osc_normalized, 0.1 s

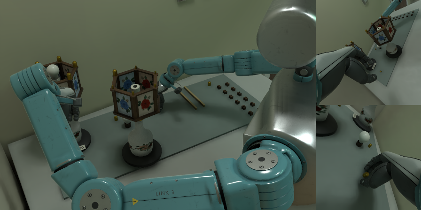R 650 -282 25, 0 0 -100, 87 49 0, 30, tips 15 24 125, 24 69 125, 7 69 126. L 579 220 355, 0 0 -100, -50 87 0, 34, tips 15 -22 124, 24 -71 125, 7 -71 125. Base. Camera 2 682 927, 43 -67 -60, -86 -51 -5

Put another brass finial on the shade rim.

[0.000, 0.000, 0.000, 0.000, 0.000, 0.000, 0.47, 0.000, 0.026, 0.000, 0.000, -0.015, 0.000, 0.000, -0.031, 0.006, 0.000, 0.000, 0.000, 0.000, 0.000, 0.000, 0.29, 0.000, 0.000, 0.000, 0.000, 0.000, 0.000, 0.000, 0.000, 0.000, 0.000, 0.000, 0.000]
